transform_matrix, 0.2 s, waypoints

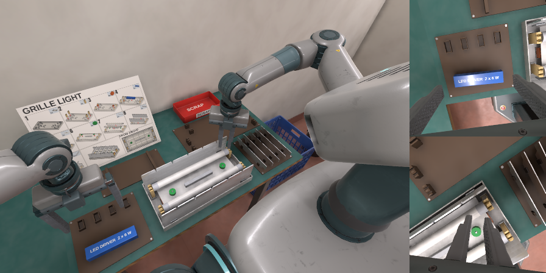R 465 -134 117, -1 0 -100, -64 -77 1, 22. L 395 344 167, 0 0 -100, 0 -100 0, 128. Base. Camera 54 221 734, 57 -37 -73, -51 -86 3
right matrix: 0.765 -0.644 -0.005 0.465 -0.644 -0.765 -0.005 -0.134 -0.001 0.007 -1.000 0.117; gripper: 0.022
left matrix: 1.000 0.000 -0.002 0.395 0.000 -1.000 -0.001 0.344 -0.002 0.001 -1.000 0.167; gripper: 0.128
base: 0.000 0.000 0.000

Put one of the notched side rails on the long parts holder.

right matrix: 0.469 -0.883 0.003 0.483 -0.883 -0.469 0.003 -0.070 -0.001 -0.004 -1.000 0.121
left matrix: 1.000 0.000 -0.001 0.394 0.000 -1.000 -0.002 0.344 -0.001 0.002 -1.000 0.166
